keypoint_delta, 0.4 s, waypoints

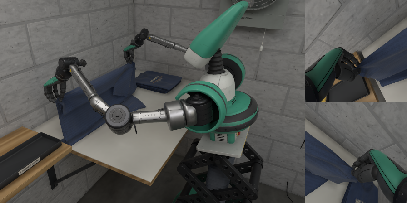R -146 522 1543, 2 100 6, -89 -1 46, 0, tips 17 40 124, 22 56 127, 2 52 126, -13 47 122, -28 49 109. L -429 521 996, -3 100 -4, 88 1 -47, 0, tips 17 -41 123, 22 -58 125, 2 -55 125, -13 -51 122, -27 -52 109. Base. Camera 1563, 1 47 88, 100 -1 0

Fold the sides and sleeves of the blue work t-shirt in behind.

R538511481497500501497500501t503537478i497474487m503486492r500501500l500500500 L537510481493499502501499498t503464479i498522490m502512494r500500500
